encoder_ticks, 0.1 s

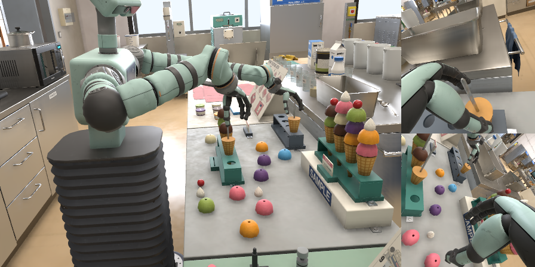R joints 34 90 -14 117 123 -75 14, 430 -304 1090, 0 1 -100, 71 70 1, 58, tips 13 4 104, 18 75 105, 3 75 105. L joints 78 33 -65 53 65 -58 99, 733 140 964, 22 -39 -89, -87 -49 0, 68, tips 13 1 105, 18 -79 105, 3 -80 105. Torso joints 274. Base. Camera 317 -1215 1398, 1 94 -35, 100 -3 -6
2435,3075,1892,3384,3452,1195,2206,58,13,4,104,18,75,105,3,75,105,2933,2426,1309,2648,2785,1393,3179,68,13,1,105,18,-79,105,3,-80,105,274,0,0,2048

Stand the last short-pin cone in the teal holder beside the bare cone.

2433,3059,1879,3383,3442,1199,2209,62,13,1,104,18,78,105,3,78,105,2928,2421,1307,2640,2778,1404,3175,62,13,-3,105,17,-74,105,3,-75,105,274,0,0,2048
